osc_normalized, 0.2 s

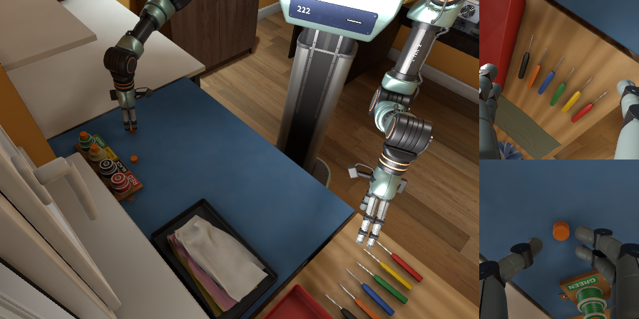R 378 -547 47, 5 -7 -100, 78 63 0, 36, tips 0 -27 145, 12 25 146, -12 26 147. L 534 235 165, 40 0 -92, -92 0 -40, 126, tips 0 75 145, 12 -74 147, -12 -74 147. Base. Camera 1006 56 837, -61 -19 -77, -36 93 5

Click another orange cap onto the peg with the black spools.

[0.000, 0.000, -0.026, 0.000, 0.000, 0.000, 0.42, 0.000, 0.000, 0.000, 0.000, 0.000, 0.000, 0.000, 0.000, 0.000, 0.000, 0.000, 0.000, 0.000, 0.000, 0.000, -1.00, 0.000, 0.000, 0.000, 0.000, 0.000, 0.000, 0.000, 0.000, 0.000, 0.000, 0.000, 0.000]
